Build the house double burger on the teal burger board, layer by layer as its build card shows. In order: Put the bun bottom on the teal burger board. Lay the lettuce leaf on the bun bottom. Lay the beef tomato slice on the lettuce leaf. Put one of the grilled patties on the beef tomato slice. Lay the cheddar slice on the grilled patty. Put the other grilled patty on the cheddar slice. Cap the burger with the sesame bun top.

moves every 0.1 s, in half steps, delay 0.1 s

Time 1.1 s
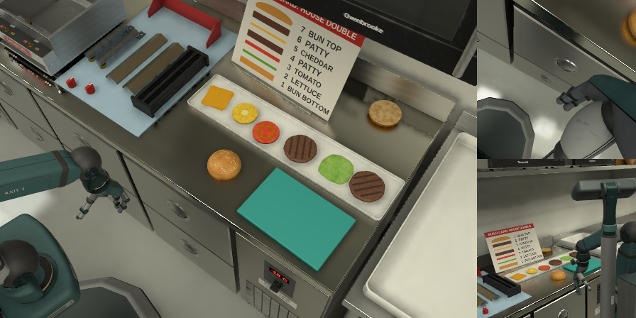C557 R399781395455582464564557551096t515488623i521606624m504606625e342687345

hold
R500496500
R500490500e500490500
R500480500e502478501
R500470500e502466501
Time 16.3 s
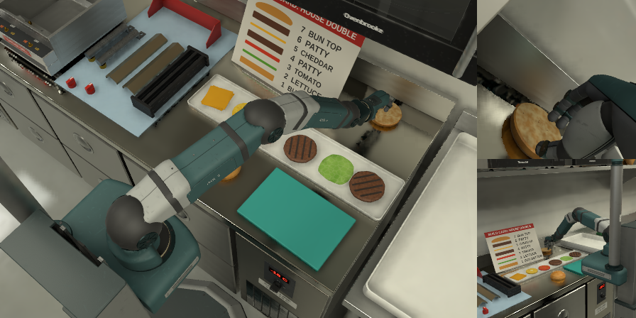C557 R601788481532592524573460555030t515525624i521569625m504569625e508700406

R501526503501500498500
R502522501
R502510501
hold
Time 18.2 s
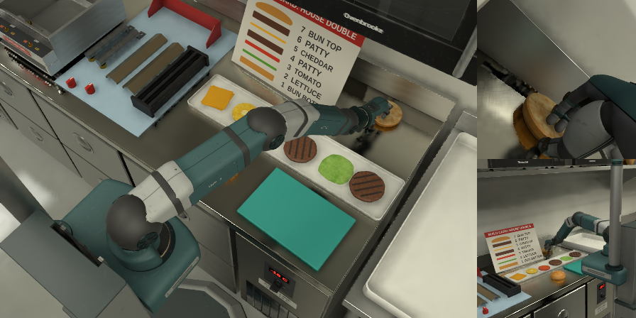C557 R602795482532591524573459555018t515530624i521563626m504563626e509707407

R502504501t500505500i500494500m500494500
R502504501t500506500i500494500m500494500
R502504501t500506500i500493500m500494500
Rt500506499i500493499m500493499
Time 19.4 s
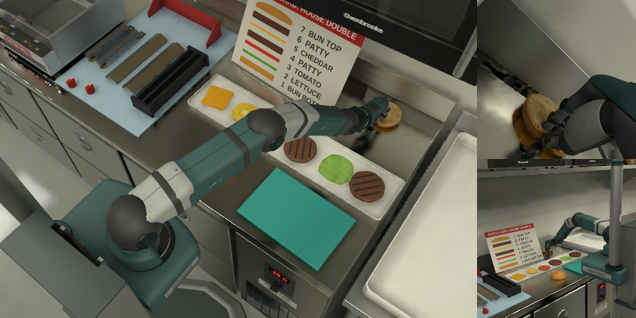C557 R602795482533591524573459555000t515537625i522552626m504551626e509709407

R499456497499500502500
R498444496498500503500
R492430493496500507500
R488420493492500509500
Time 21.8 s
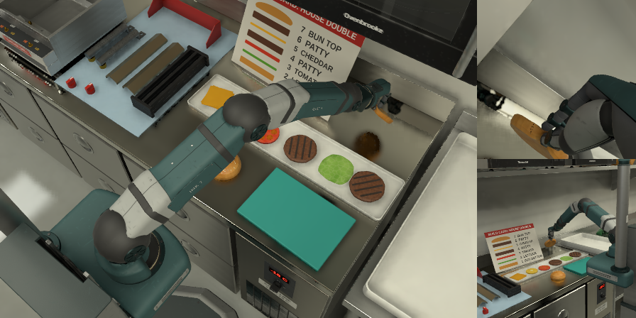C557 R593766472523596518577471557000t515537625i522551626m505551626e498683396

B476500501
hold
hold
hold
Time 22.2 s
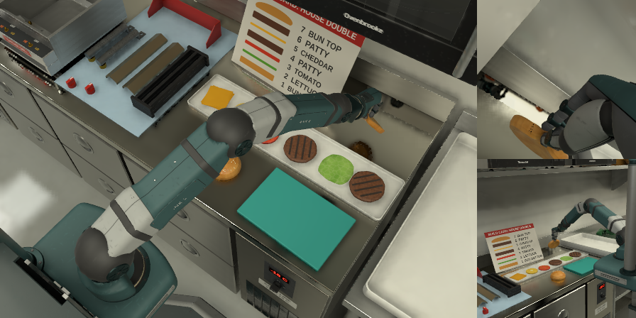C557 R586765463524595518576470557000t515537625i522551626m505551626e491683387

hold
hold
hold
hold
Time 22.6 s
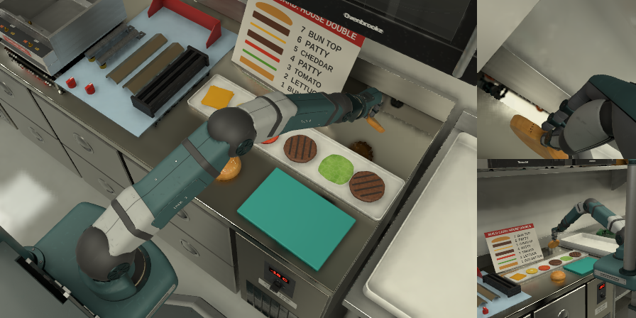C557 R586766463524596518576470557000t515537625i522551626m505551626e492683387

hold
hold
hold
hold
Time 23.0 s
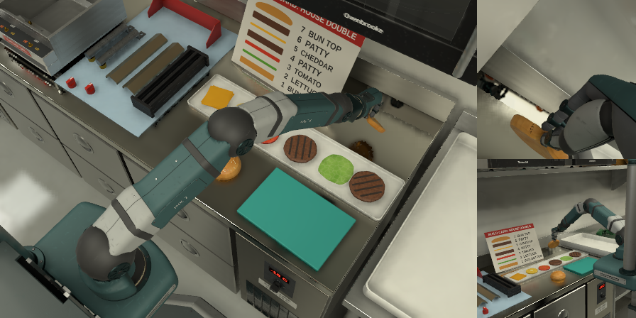C557 R586766463524596518576470557000t515537625i522551626m505551626e492683387

R489500487
R479502472500502500500
R467502453499502502500
R456502440499504502500
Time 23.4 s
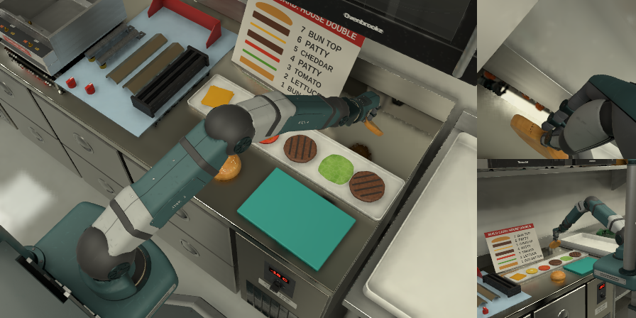C557 R583766459524596518577470557000t515537625i522551626m505551626e491680386

R447504428499504502500
R440506419498504503500
R440506417498506503500
R440506417498506503500
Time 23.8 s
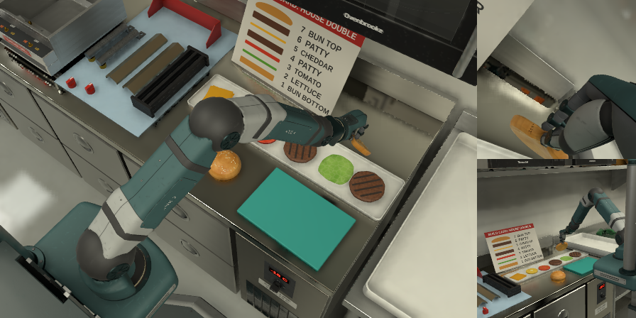C557 R572767443523596516579471554000t515537625i522551626m505551626e486667380

R440506417498506503500
R440504417498506503500
R440504417498508503500
R440506417498508503500
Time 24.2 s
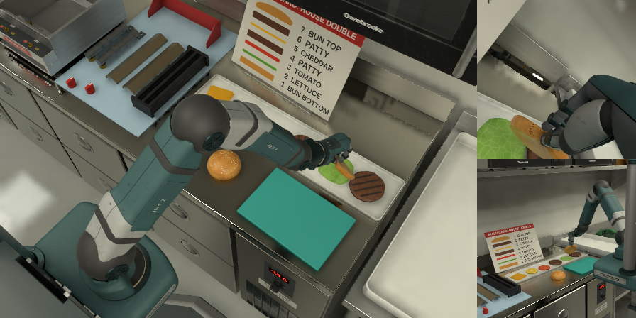C557 R559768424523596514582473550000t515537625i522551626m505551626e480656372

R439510418498508503500
R437516422498508503500
R432528430
R428540444497502501500
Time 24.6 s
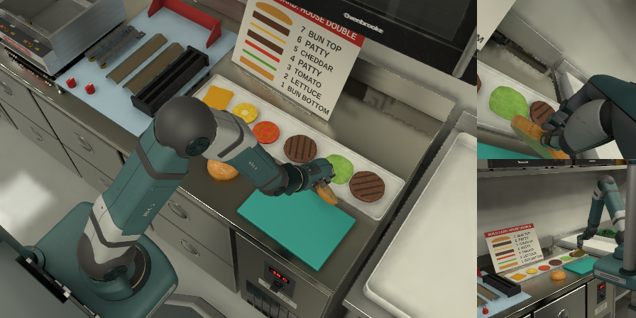C557 R545771407522597513585474545000t515537625i522551626m505551626e475649365

R435544457500502500500
R446544469502502497500
R456544477503500495500
R464542482502500492500
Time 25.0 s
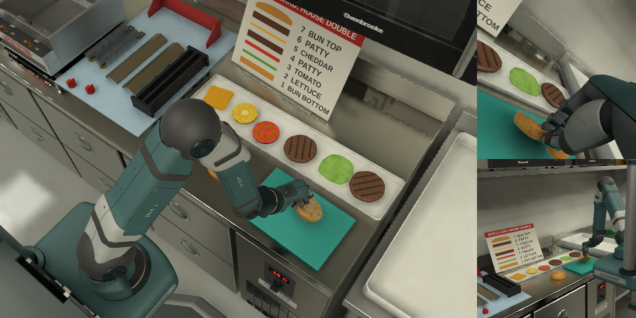C557 R531780398524596513585472544000t515537625i522551626m505551626e477651365

R468542484504500489500
R470542485507500488500
R475534488506500490500
R482526492504500493500t501508498
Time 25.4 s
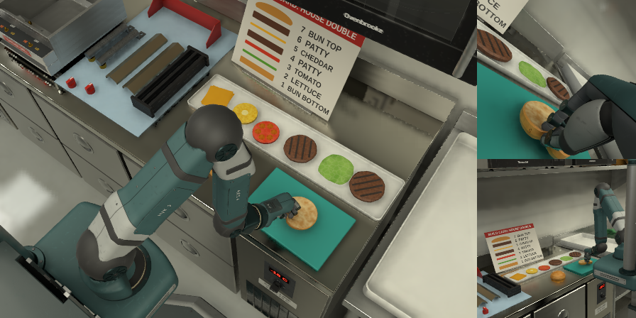C557 R525788395531594516583465543000t515537625i522551626m505551626e486660370

R490514494502500497500t501503499i499500500m499502500
Rt501494499i499511500m499512500
Rt501488499i499516500m500514499
Rt500487500i499518499m500515500
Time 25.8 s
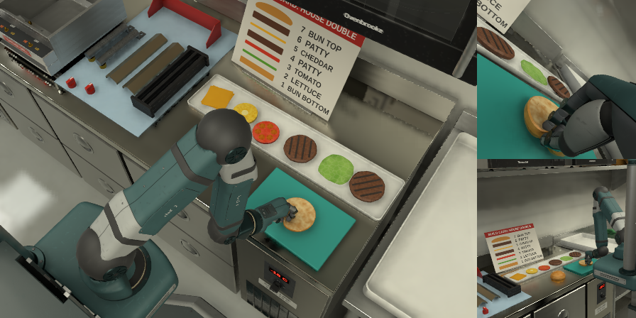C557 R523791394534592518582461542006t515535625i521555626m504557626e490666372

Rt500491500i500511499
R500500500
Rt500499500
hold
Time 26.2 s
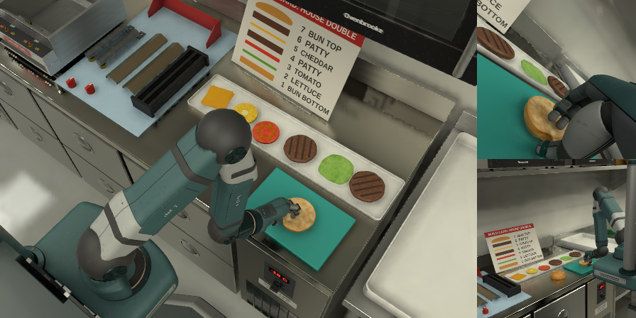C557 R523791394534592518582461542030t515524624i521570625m504569626e490666372

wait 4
R497490498498500503500
R493478496496500507500
R497472498495500509500
R505468503494500510500
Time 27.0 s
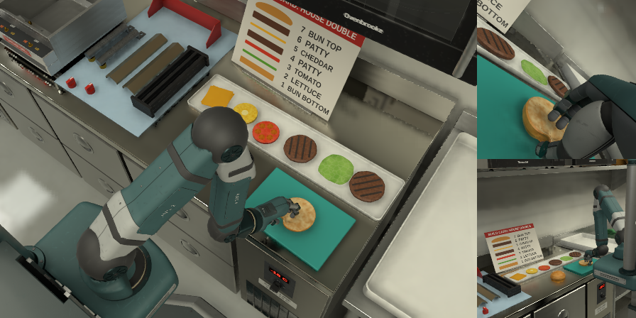C557 R522789393532593517583464543030t515524625i521570625m504569626e487662371

R517460510493500517500
R529450514490500522500
R532446516490500522500
R529450514489500519500
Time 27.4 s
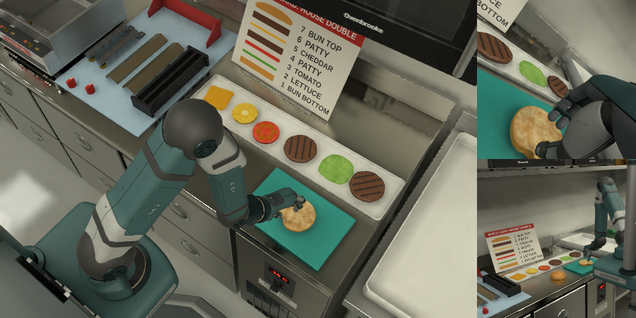C557 R525781395521597511586477545030t515524625i521570625m504569626e476650365

R522462510492500514500
R515474506494500510500
R507488504
R503496502
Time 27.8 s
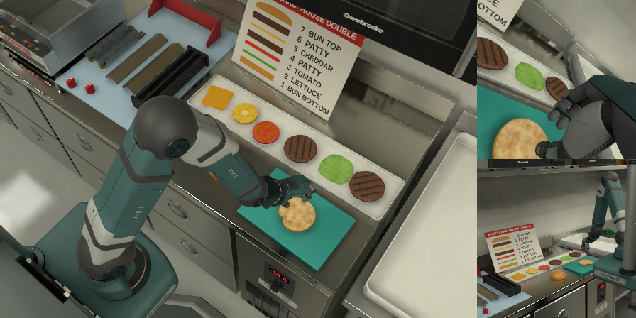C557 R529773397510599506588488546030t515524625i521570625m504569626e468643361

hold
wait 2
Rt500496501i500505502m500496497
Rt500485502i498517503m501483486
Rt500473501i496526501m502475467
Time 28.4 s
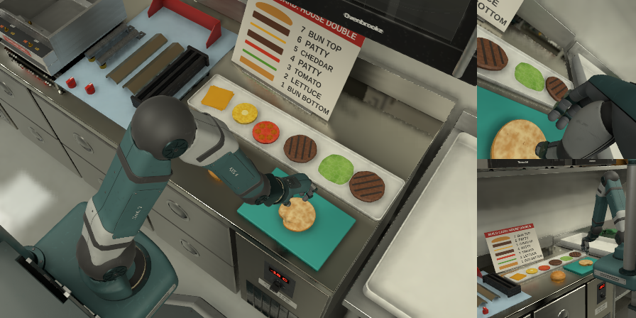C557 R530772397509599505588490546031t515523625i521571626m504568625e468643360

Rt500470498i494528497m502482462
Rt500478496i496519496m501492466
Rm501498484
Rm500498493
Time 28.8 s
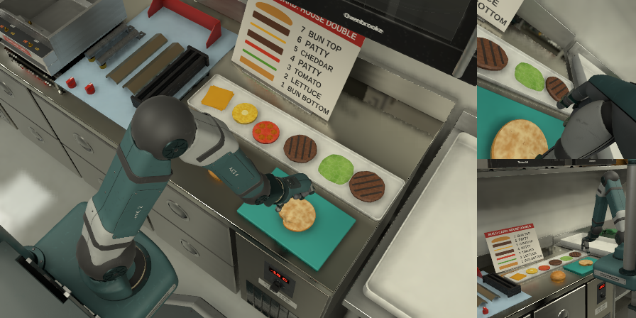C557 R530772397509599505588490546066t515492624i516603625m506544583e468643360

Rm500500496
hold
R502500501t500510501i499494501
R510502510499500502500t500516500i499487501
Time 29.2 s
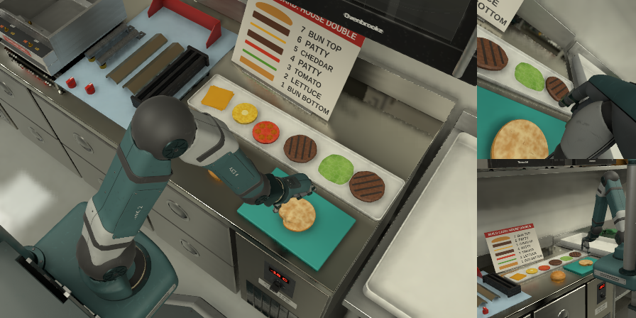C557 R530772397509599505588490546071t515488623i516604624m506543575e468643360

R523504525499498502500t500516497i500488500
R538508538499496502500t500513491i500493498
R548512549498496503500t501513484i500491488
R557512561498494503500t501510486i501488482
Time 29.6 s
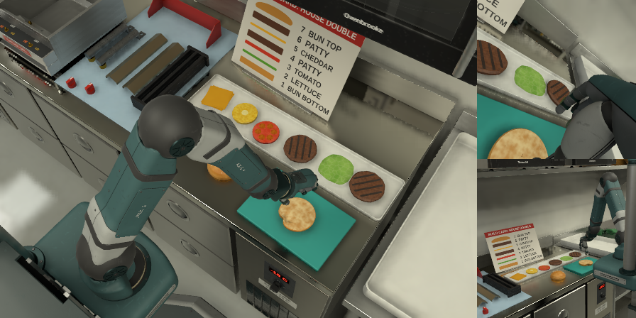C557 R535773402508600504587491548045t515507620i515590625m506543574e471645363

R564512569498494503500t500505492i501490485
R567514571498494503500t500503497i501498493
R567514571498494503500t499500500i500501500
R567514571498496503500t500505499i500496499m500500499
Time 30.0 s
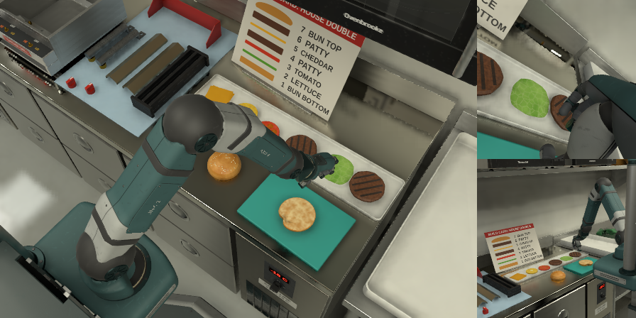C557 R548776417504600502585496552029t516516607i516577608m506543574e479654370

R567514569498496503500t500501499i500497499m500500501
R557512561499496502500t501506499i501496499m500500499
R547510550t500499500i500501500m500500501
R535506536500498500500i500501500
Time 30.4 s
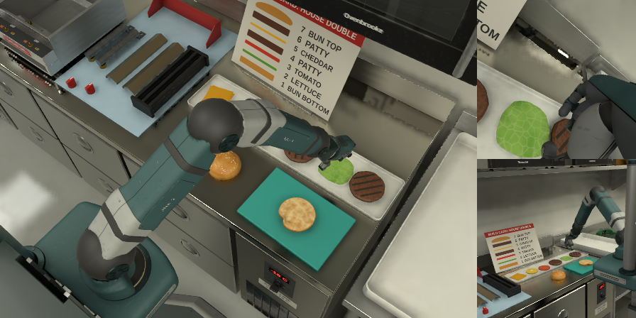C557 R562779432500600500584500555025t516519606i516575607m506543574e486666378

R522502522
R510500510
R502502504500500500500
hold
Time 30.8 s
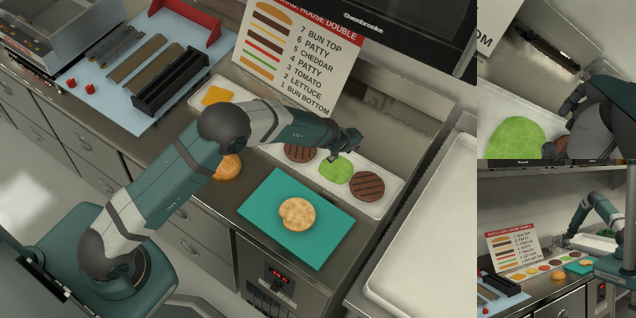C557 R567780437500600500583500556026t516518606i516576607m506543575e489671380

hold
R493510496499500502500
R487522490497500505500
R480538486495500509500
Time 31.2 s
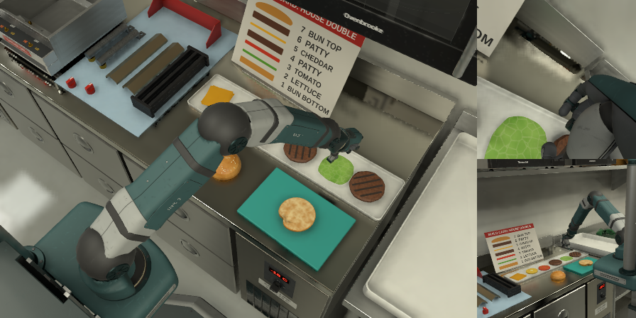C557 R567781437499600499583501556026t516518606i516576607m506543575e489672381

R475548483494500510500
R473550482494500510500
R474546485495500509500
R483540490496500507500
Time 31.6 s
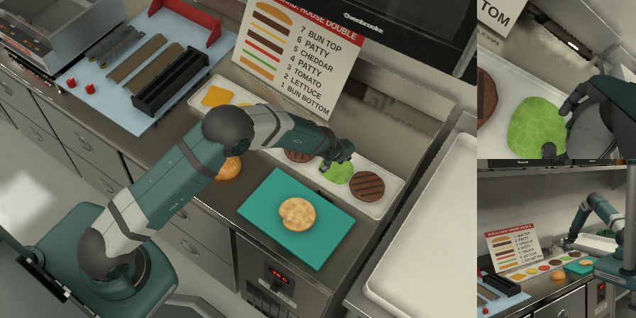C557 R562790434492600495583509555026t516518606i516576607m506543575e491675381

R491532495
R497526498
R498522499
R500512500
